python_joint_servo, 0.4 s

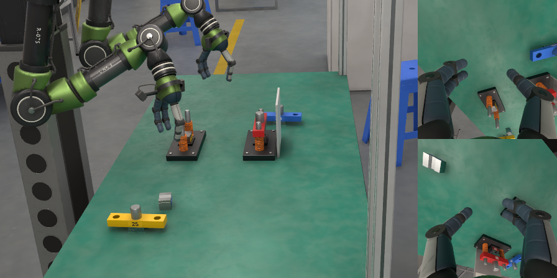R joints -25 -23 139 -37 -102 -118, 308 -181 139, -4 3 -100, -65 76 5, 54, tips 0 -36 146, 12 34 147, -12 35 147. L joints 18 -20 137 26 -85 143, 362 260 142, 0 0 -100, 91 -42 0, 70, tips 0 44 145, 12 -43 147, -12 -43 147. Torso joints 669. Base. Camera 717 -1691 794, -18 90 -40, 98 17 -7
right.servo_j([-0.431, -0.408, 2.426, -0.643, -1.781, -2.066])
right.gripper.move(0.054)
right.move_thumb(0.000, -0.036, 0.146)
right.move_index(0.012, 0.034, 0.147)
right.move_middle(-0.012, 0.035, 0.147)
left.servo_j([0.306, -0.357, 2.390, 0.448, -1.483, 2.492])
left.gripper.move(0.070)
left.move_thumb(0.000, 0.044, 0.145)
left.move_index(0.012, -0.043, 0.147)
left.move_middle(-0.012, -0.043, 0.147)
torso.move(0.669)
base.move(0.000, 0.000, 0.000)

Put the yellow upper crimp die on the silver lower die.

right.servo_j([0.170, -0.396, 2.371, -0.628, -1.695, -2.165])
right.move_index(0.012, 0.035, 0.147)
left.servo_j([0.304, -0.357, 2.390, 0.446, -1.483, 2.493])
